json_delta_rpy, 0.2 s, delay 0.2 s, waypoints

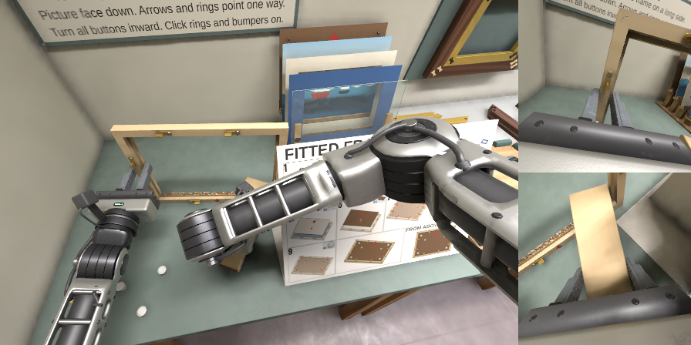R 356 75 39, 48 -11 -87, -26 -97 -2, 72. L 438 304 133, 99 11 1, 11 -99 0, 21. Base. Head 5 50. Camera 116 7 533, 64 6 -76, 9 -100 0

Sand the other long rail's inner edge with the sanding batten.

{"right": {"position": {"x": 50.5, "y": -13.1, "z": -0.6}, "rotation": {"roll": 0.0, "pitch": 0.5, "yaw": 0.0}, "grip": 0.56}, "left": {"position": {"x": 0.1, "y": 0.5, "z": -2.8}, "rotation": {"roll": -0.2, "pitch": 0.6, "yaw": 0.2}, "grip": 0.00}, "head": {"pan": -0.4, "tilt": -0.3}}
